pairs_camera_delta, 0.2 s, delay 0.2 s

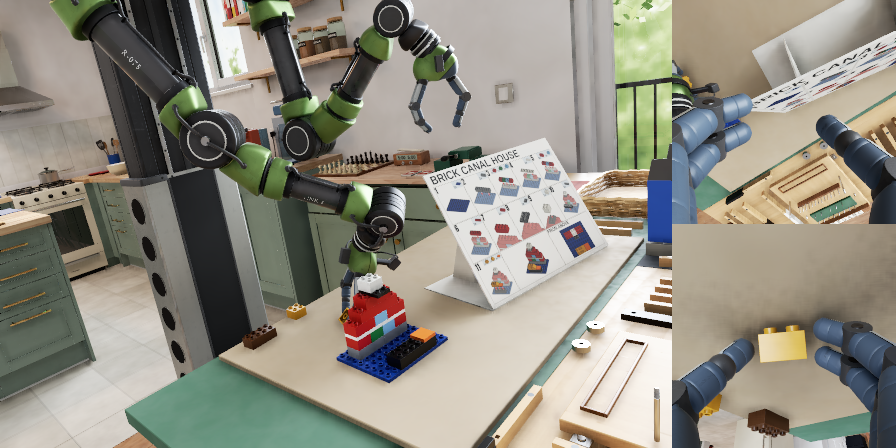R 32 182 1010, -17 98 14, 32 19 -93, 42, tips 0 -30 146, 12 29 146, -12 30 147. L 221 -213 1018, 17 95 25, 99 -17 -1, 46, tips 0 32 146, 12 -30 146, -12 -31 147. Base. Camera 467, -17 -95 -25

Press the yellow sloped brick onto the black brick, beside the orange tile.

R: position x=-1 y=+1 z=+1 rotation rx=+0.3 ry=-0.1 rz=-0.2 grip=-11 thumb thumb_x=+0 thumb_y=+6 thumb_z=+0 index index_x=+0 index_y=-4 index_z=+1 middle middle_x=+0 middle_y=-6 middle_z=+0 | L: position x=+0 y=+0 z=+0 rotation rx=+0.0 ry=+0.0 rz=-0.1 thumb thumb_x=+0 thumb_y=+0 thumb_z=+0 index index_x=+0 index_y=+0 index_z=+0 middle middle_x=+0 middle_y=+0 middle_z=+0 | base forward=+0 left=+0 turn_left=+0.0
